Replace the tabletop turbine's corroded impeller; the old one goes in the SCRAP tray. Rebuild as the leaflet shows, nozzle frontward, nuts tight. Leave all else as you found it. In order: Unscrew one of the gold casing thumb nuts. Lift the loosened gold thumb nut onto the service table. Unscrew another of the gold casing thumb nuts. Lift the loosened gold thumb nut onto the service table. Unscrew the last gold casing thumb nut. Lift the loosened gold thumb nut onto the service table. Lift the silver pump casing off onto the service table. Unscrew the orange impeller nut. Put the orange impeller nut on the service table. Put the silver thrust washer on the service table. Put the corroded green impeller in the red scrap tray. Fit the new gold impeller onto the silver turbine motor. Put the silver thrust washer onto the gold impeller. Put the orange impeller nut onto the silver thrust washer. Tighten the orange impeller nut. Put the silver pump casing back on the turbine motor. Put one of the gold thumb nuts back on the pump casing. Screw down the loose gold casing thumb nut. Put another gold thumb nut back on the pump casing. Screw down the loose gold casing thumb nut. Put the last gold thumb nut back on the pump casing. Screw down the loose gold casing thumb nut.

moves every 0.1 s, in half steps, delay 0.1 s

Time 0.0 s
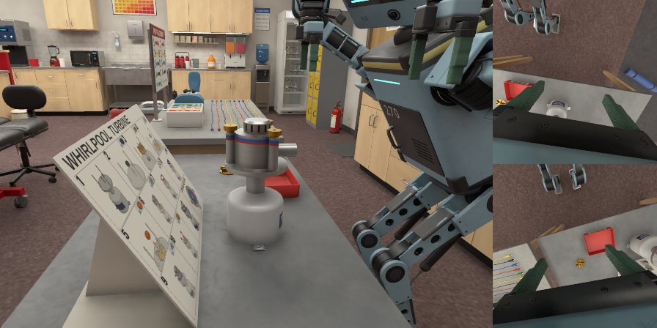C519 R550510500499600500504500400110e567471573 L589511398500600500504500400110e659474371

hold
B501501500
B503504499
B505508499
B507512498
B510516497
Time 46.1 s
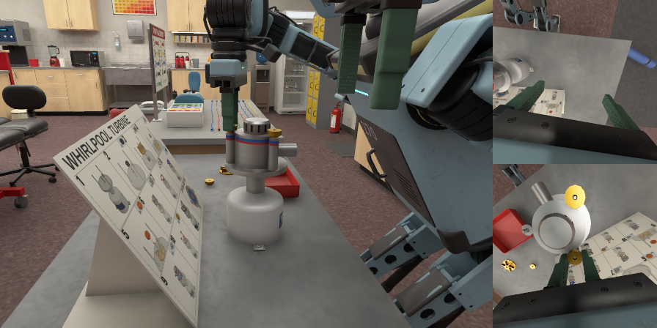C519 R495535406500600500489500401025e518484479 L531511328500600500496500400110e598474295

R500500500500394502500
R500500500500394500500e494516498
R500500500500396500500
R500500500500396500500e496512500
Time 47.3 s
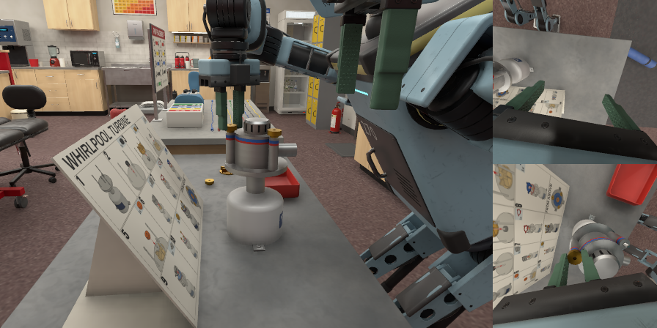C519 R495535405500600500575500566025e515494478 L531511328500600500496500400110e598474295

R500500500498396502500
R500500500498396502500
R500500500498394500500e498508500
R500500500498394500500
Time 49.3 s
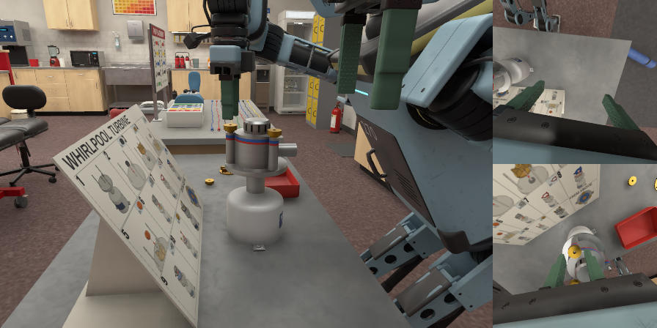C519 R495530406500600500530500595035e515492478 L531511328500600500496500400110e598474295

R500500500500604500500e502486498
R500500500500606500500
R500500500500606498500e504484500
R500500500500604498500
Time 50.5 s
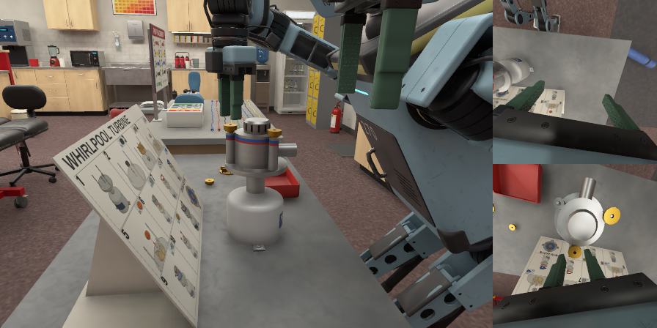C519 R495530405500600500543500410035e518483478 L531511328500600500496500400110e598474295

R500500500500606500500
R500502500500606500500e510480499
R500508500500606498500
R500516500500598498500
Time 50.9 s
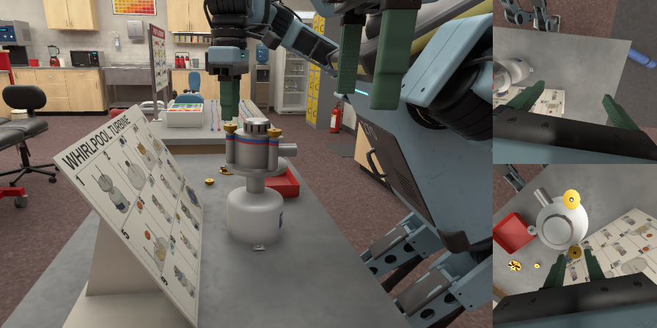C519 R495530406500600500465500406035e520479478 L531511328500600500496500400110e598474295

R500524500500560500500
R500524500
R500516500500502500500e500500500
R500506500500500500500
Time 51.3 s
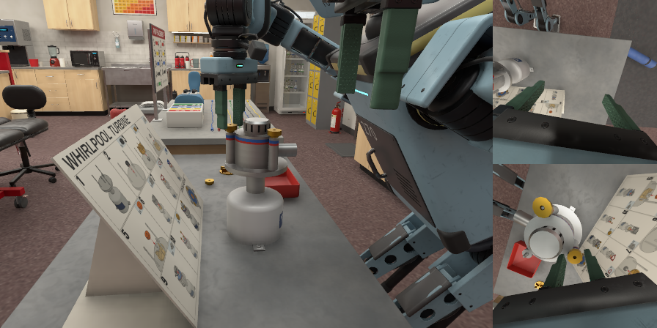C519 R495535406500600500433500425035e520479478 L531511328500600500496500400110e598474295

hold
hold
R500500500500456500481
R500500500500412500500
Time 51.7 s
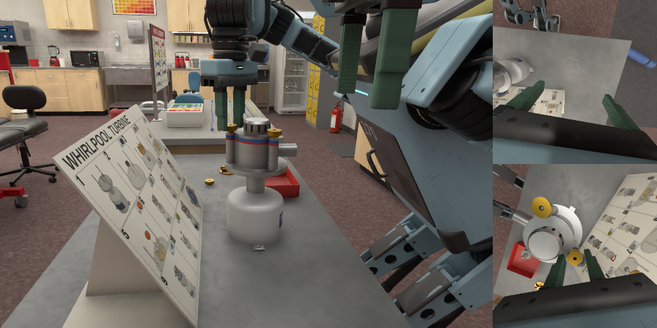C519 R495535405500600500437500423035e520479478 L531511328500600500496500400110e598474295

R500500500500396500500e490520501
R500500500500394500500
R500500500498394500500e492516501
R500500500498394500500
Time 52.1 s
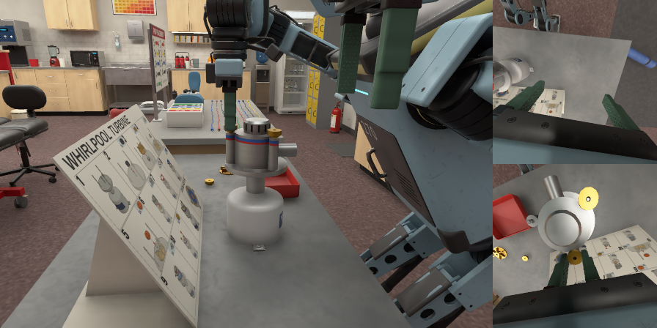C519 R495535406500600500509500400025e518483478 L531511328500600500496500400110e598474295

R500500500498394502500
R500500500498396500500e494516502
R500500500500394500500
R500500500500396500500
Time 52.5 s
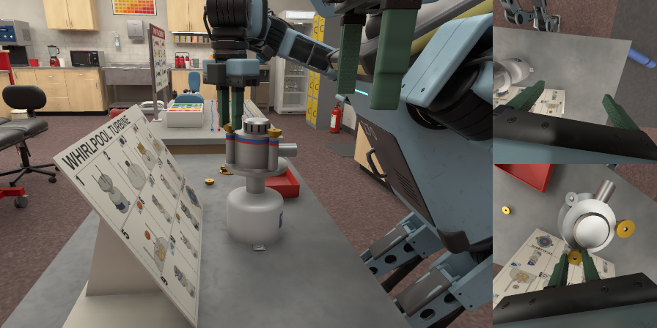C519 R495535406500600500578500437025e517487479 L531511328500600500496500400110e598474295

R500500500500394500500e496514500
R500500500498394502500
R500500500498396502500
R500500500500396502500e496512498
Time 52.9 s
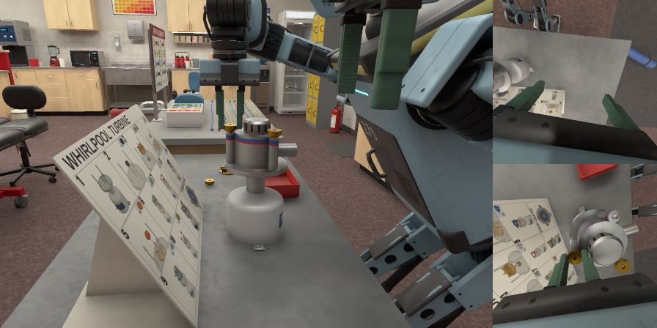C519 R495535406500600500599500512025e515490479 L531511328500600500496500400110e598474295

R500500500500394502500
R500500500500396500500e498508498
R500500500498396500500
R500500500498396500500
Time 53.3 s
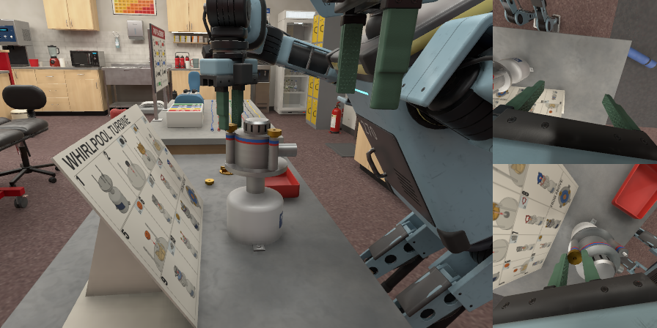C519 R495535406500600500561500579025e515493478 L531511328500600500496500400110e598474295

R500498500498394502500e498508502
R500498500498394502500
R502496500498394500500
R502494500498396500500e500502502
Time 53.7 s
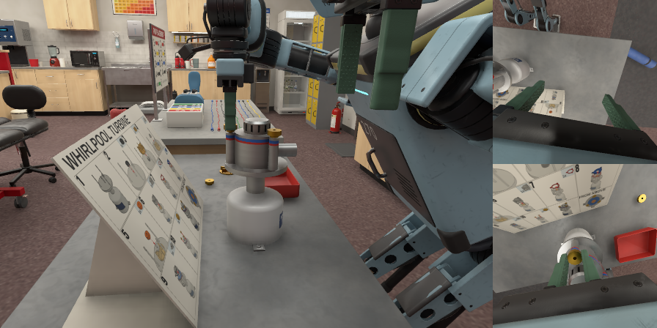C519 R495535405500600500486500599025e514495478 L531511328500600500496500400110e598474295

R502492500498396500500
R502492500498402500500
R500492500498438500500
hold
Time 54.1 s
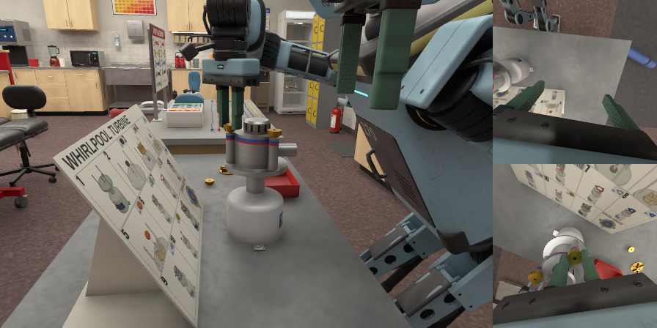C519 R495535405500600500423500564025e514497478 L531511328500600500496500400110e598474295

hold
hold
R502486500500544500510e504482502
R502480500500588500500
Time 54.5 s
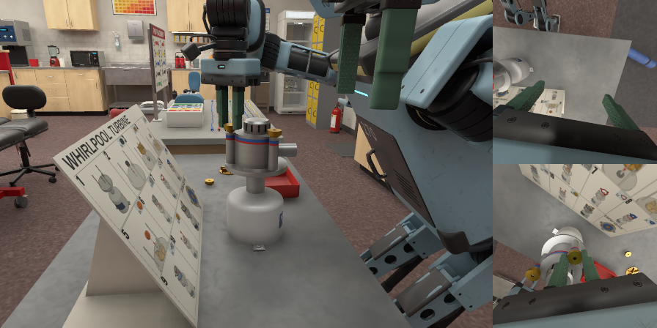C519 R495535405500600500424500564025e514498478 L531511328500600500496500400110e598474295

R500474502500604500500
R500480502500606498500
R500486500500606498500e506478500
R500496498502604498500
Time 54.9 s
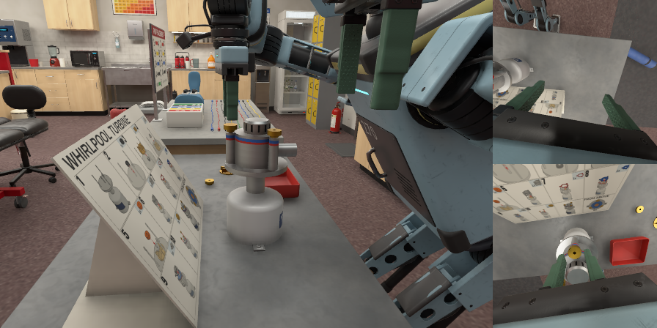C519 R495530406500600499491501600035e515494478 L531511328500600500496500400110e598474295

R500500500502604500500
R500500500500604500500
R500500500500606500500e504486504
R500502500500606498500
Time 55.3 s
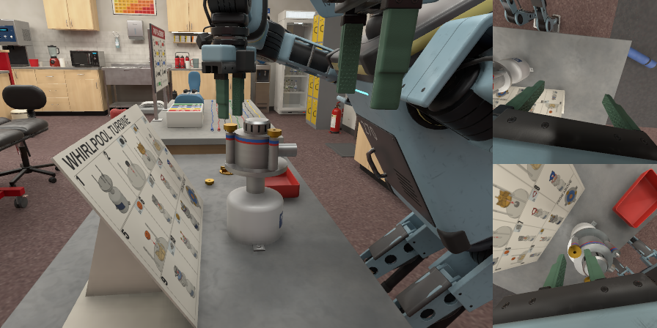C519 R495529405500600500565501576035e516491478 L531511328500600500496500400110e598474295

R500500500500604498500e506482502
R500500500500604498500
R500498500502606500500
R500500500502604500500
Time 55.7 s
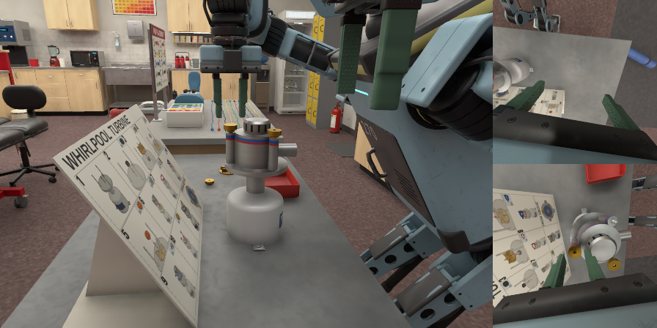C519 R495529405500600500600500506035e517487478 L531511328500600500496500400110e598474295

R500502500500604498500e506482500
R500500500500606498500
R500498500500606500500
R500500500500604500500e508482501
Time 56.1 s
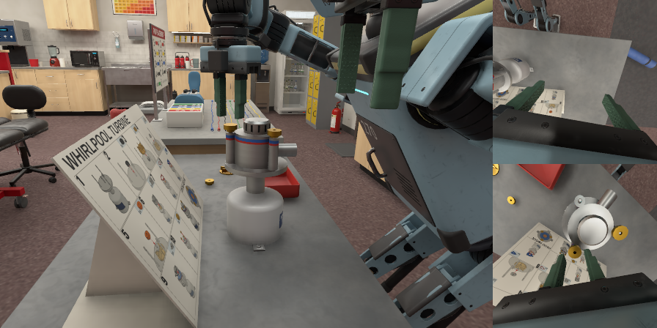C519 R495530405500600500574500433035e518484478 L531511328500600500496500400110e598474295

R500500500500604500500
R500500500500606498500
R500500500500606498500e510480499
R500502500500604500500
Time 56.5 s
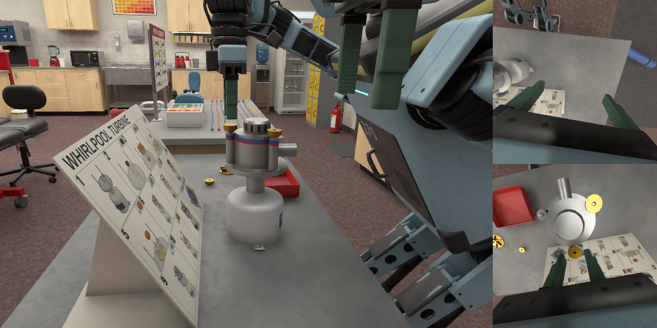C519 R495530405500600500504500400035e519481478 L531511328500600500496500400110e598474295

R500508500500604500500
R500516500500598498500e508484499
R500524500500560500500e504492498
R500526500500520500500
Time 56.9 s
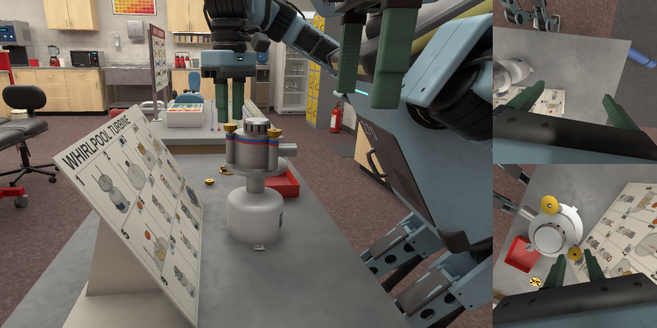C519 R495532405500600500436500423035e521477478 L531511328500600500496500400110e598474295

R500518500
R500504500500500500500
R500500500
hold
R500500500500492500481
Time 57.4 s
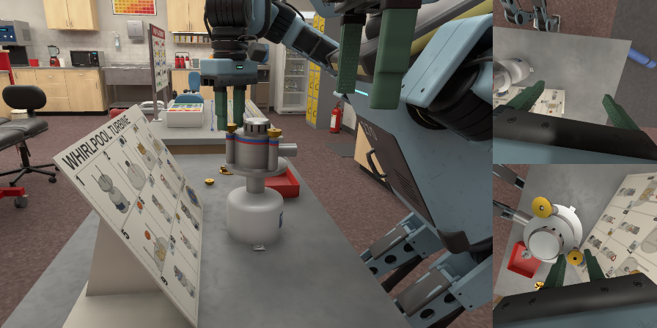C519 R495535406500600500433500425035e521477478 L531511328500600500496500400110e598474295

R500500500500456500500
R500500500500416500500e492516505
R500500500498398502500
R500500500498396500500
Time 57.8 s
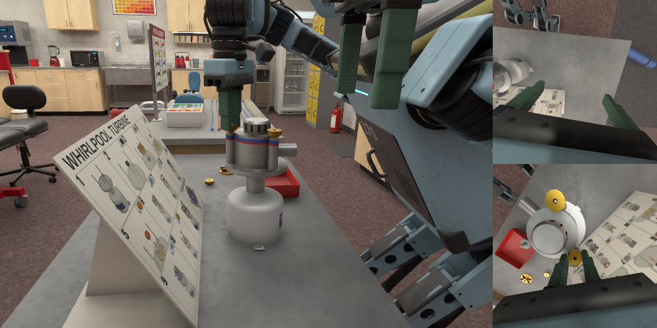C519 R495535405500600500461500408025e520479478 L531511328500600500496500400110e598474295

R500500500500396500500e492518499
R500500500500396500500
R500500500500396502500e494514502
R500500500498394502500
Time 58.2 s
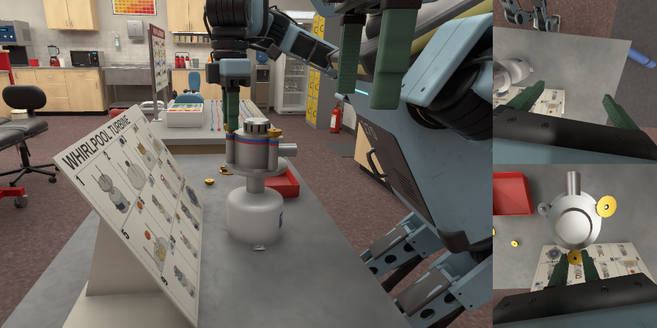C519 R495535406500600500538500408025e518484479 L531511328500600500496500400110e598474295

R500500500498394500500
R500500500500394500500e494518500
R500500500500394500500
R500500500500396500500e496514500
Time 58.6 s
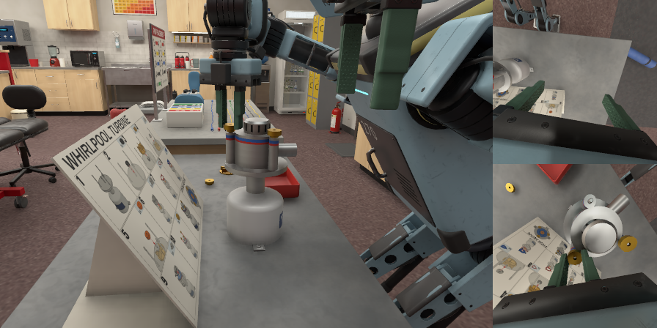C519 R495535406500600500593500463025e516488479 L531511328500600500496500400110e598474295

R500500500498396500500
R500500500498394500500e496510498
R500500500498394502500
R500500500498394502500
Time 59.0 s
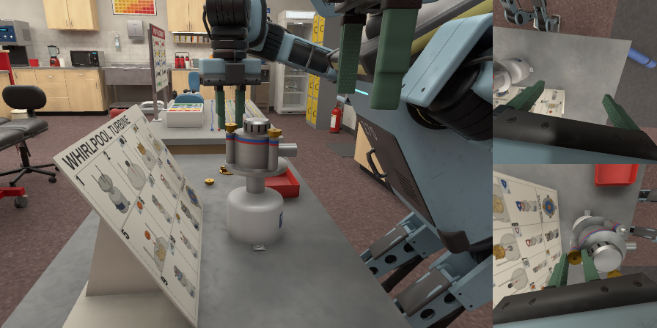C519 R495535406500600500592500540025e515491479 L531511328500600500496500400110e598474295

R500500500498394502500e496510500
R502500500498394502500
R502498500498396502500
R502496500500396500500e500504500
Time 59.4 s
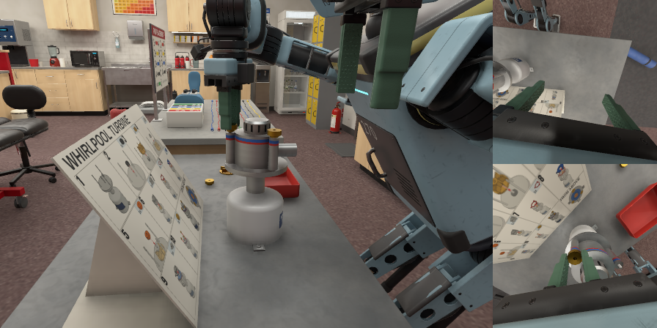C519 R495535406500600500535500594025e515494478 L531511328500600500496500400110e598474295

R502496500498394500500
R502494500498394500500
R502492500498394500500e498508498
R502492500498402500500
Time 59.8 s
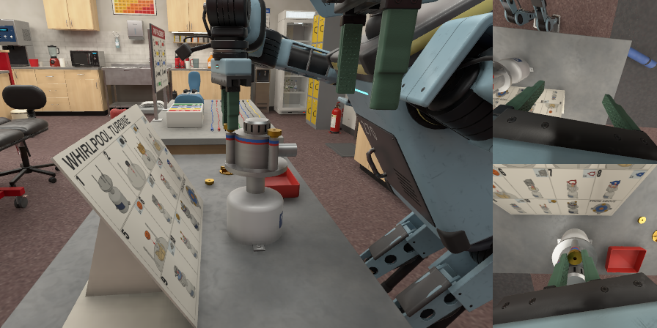C519 R495535405500600500458500591025e514496478 L531511328500600500496500400110e598474295

R502492500498440500500
R502492500498478500500
hold
hold
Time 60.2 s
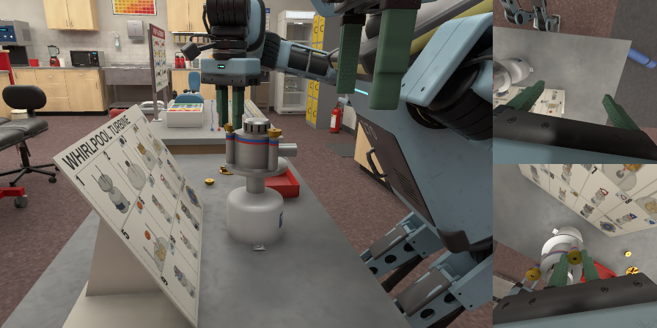C519 R495535405500600500421500561025e514497478 L531511328500600500496500400110e598474295

R502486500500544500510e504486502
R502480500500590500500e506478502
R500470502500606500500e506474498
R500478502500604498500e506478500
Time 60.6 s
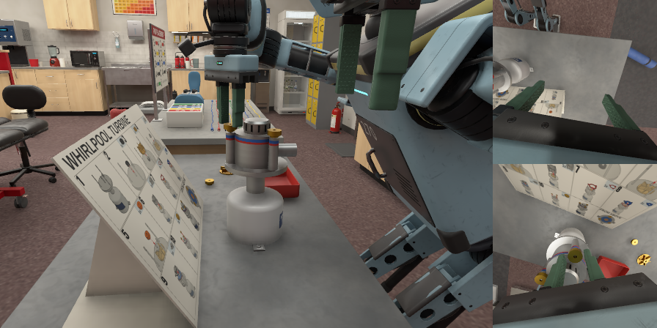C519 R495532405499600500445500583035e514495478 L531511328500600500496500400110e598474295

R498488500500604498500e506482502
R498498500500606498500e504486502
R500500500502606500500
R502500500502604500500
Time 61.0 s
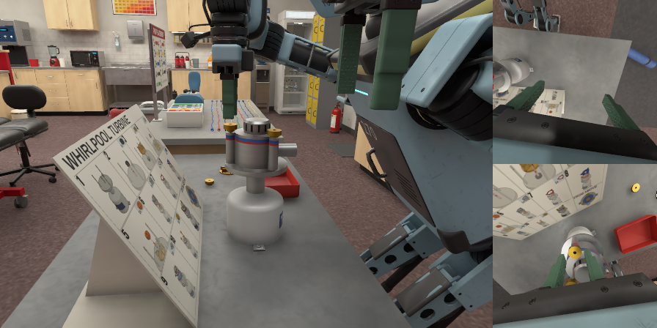C519 R495529405500600499521501598035e516490478 L531511328500600500496500400110e598474295

R502500498500604498500
R500500500500604498500e504488502
R498500500500606500500
R500500500500606500500e506482502
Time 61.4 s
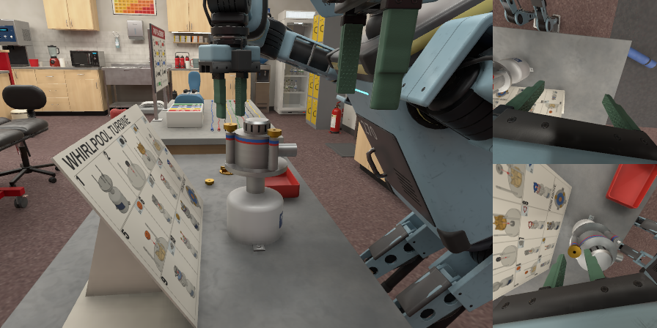C519 R495529405500600500584500554035e516488478 L531511328500600500496500400110e598474295

R500500500500604498500
R500500500502604498500
R500500500502606498500e508482499
R500500500500606500500
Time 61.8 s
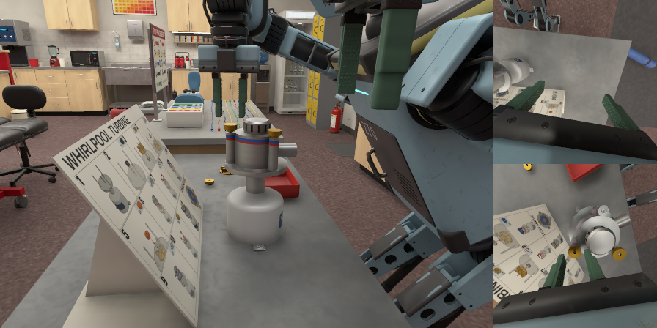C519 R495529405500600500597500477035e517486478 L531511328500600500496500400110e598474295

R500500500500604500500
R500500500500604500500e508482501
R500500500500606498500
R500500500500604498500e510478499
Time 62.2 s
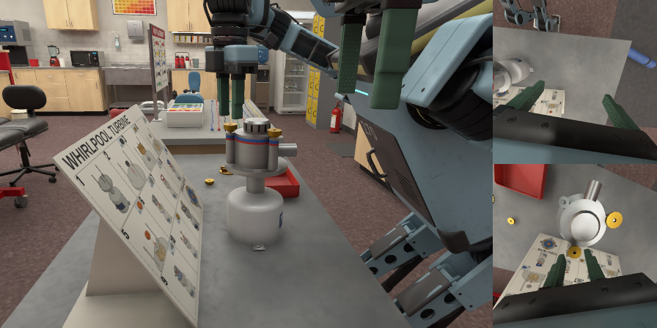C519 R495530405500600500551500414035e519481478 L531511328500600500496500400110e598474295

R500500500500604500500
R500500500500606500500
R500508500500606498500e510482497
R500516500500598500500e510482497
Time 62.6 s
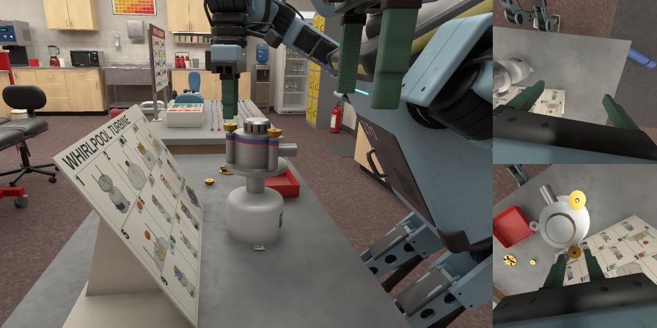C519 R495530405500600500474500403035e521477478 L531511328500600500496500400110e598474295

R500524500500560500500e504494498
R500526500500520500500
R500518500
R500506500
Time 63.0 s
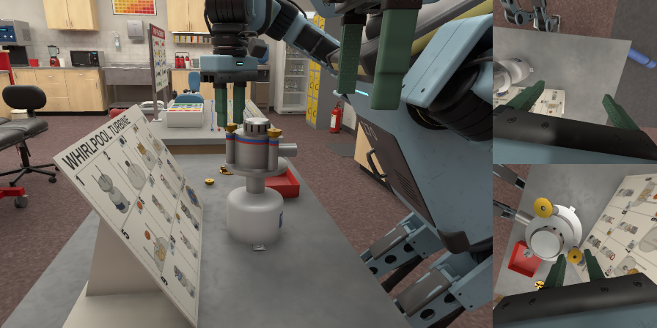C519 R495534405500600500433500426035e522476477 L531511328500600500496500400110e598474295

hold
hold
R500500500500456500481
R500500500500412500500
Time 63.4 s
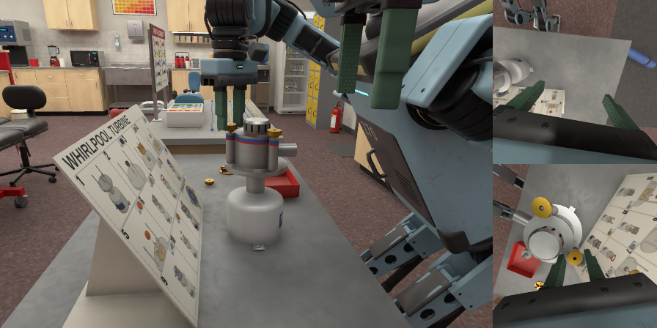C519 R495535405500600500436500423035e522476477 L531511328500600500496500400110e598474295

R500500502500396500500e488520503
R498500500500394500500
R498500500498394500500e492516503
R498500500498396502500
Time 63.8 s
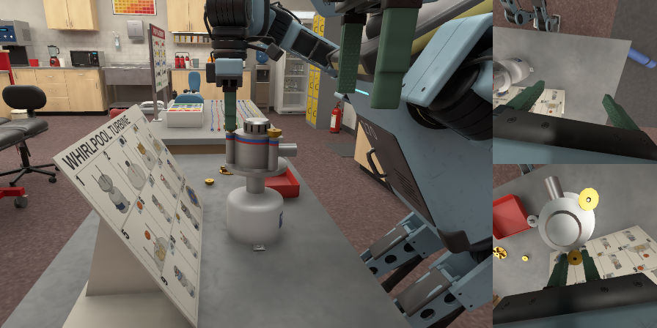C519 R495535406500600500510500400026e519481478 L531511328500600500496500400110e598474295

R498500500498396502500
R500500500500394500500
R500500500500394500500e494516500
R500500498498394500500
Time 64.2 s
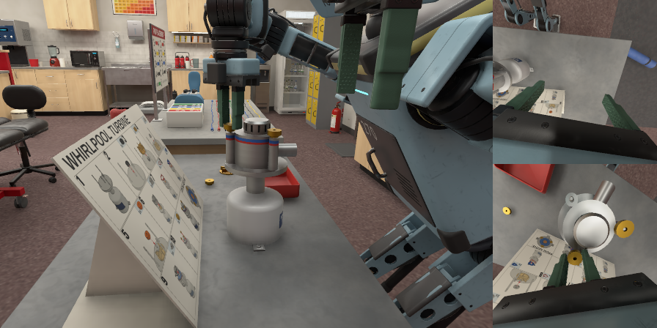C519 R495535406500600500578500437026e517485479 L531511328500600500496500400110e598474295

R500500498498396502500e494514500
R500500498498396502500
R500500498500394502500e496512500
R500500498500394502500
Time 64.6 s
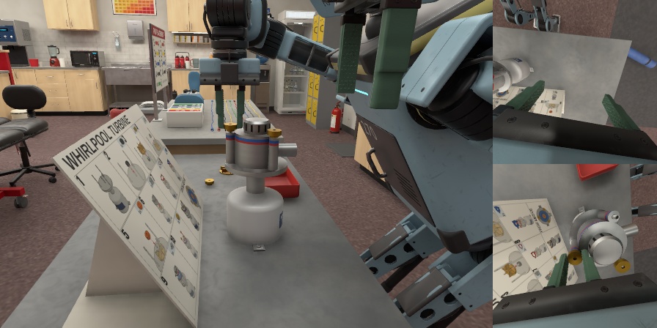C519 R495535406500600500599500511026e516489479 L531511328500600500496500400110e598474295

R500500498500394502500
R502500498498396500500e496512498
R502500498498394500500
R502500500498394500500
